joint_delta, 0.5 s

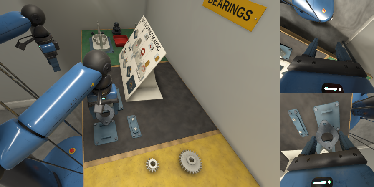R joints -17 -26 133 0 -107 -50, 262 -162 79, 0 0 -100, -92 40 0, 73. L joints 0 -38 142 0 -105 0, 205 215 99, 0 0 -100, 0 100 0, 60. Torso joints 804. Base. Camera 119 -483 537, 50 49 -71, 76 -64 9

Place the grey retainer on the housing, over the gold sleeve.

R370659380499461639489 L499500500500500501500
